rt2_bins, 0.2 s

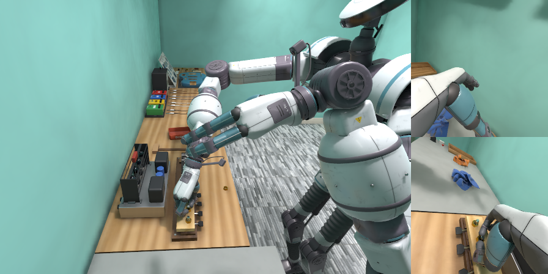R 688 81 52, -1 0 -100, 69 72 0, 5, tips 24 39 133, 27 74 135, 9 55 79. L 660 298 507, 60 -57 -56, -71 -70 -5, 119, tips 21 14 152, 30 -130 154, 6 -130 154. Base. Camera 764 724 738, -18 -85 -49, -98 19 3

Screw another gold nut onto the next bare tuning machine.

0 127 127 127 126 128 82 255 128 128 128 128 128 128 128 128 128 128 128 128 128 128 128 0 128 128 128 128 128 128 128 128 128 128 128 128
